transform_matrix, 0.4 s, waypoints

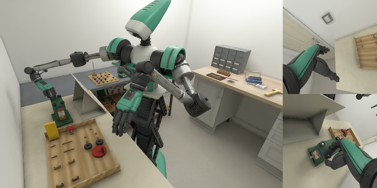R 384 -571 1030, 0 0 -100, -25 97 0, 26, tips 15 25 124, 23 67 125, 6 66 125, -10 40 66, -21 39 60. L 495 226 1234, 0 0 -100, -100 0 0, 96, tips 15 12 123, 21 -106 124, 4 -106 125, -13 -107 122, -28 -104 102. Base. Camera 874 546 1631, -73 -48 -48, -55 83 2
right matrix: -0.969 -0.248 0.001 0.384 -0.248 0.969 -0.005 -0.571 0.001 -0.005 -1.000 1.030; gripper: 0.026; thumb: 0.015 0.025 0.124; index: 0.023 0.067 0.125; middle: 0.006 0.066 0.125; ring: -0.010 0.040 0.066; little: -0.021 0.039 0.060
left matrix: 0.000 -1.000 -0.003 0.495 -1.000 0.000 0.000 0.226 0.000 0.003 -1.000 1.234; gripper: 0.096; thumb: 0.015 0.012 0.123; index: 0.021 -0.106 0.124; middle: 0.004 -0.106 0.125; ring: -0.013 -0.107 0.122; little: -0.028 -0.104 0.102
base: 0.000 0.000 0.000

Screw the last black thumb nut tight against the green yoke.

right gripper: 0.020; thumb: 0.015 0.032 0.124; index: 0.023 0.068 0.126; middle: 0.006 0.064 0.125
left matrix: 0.000 -1.000 0.000 0.495 -1.000 0.000 0.000 0.226 0.000 0.000 -1.000 1.234
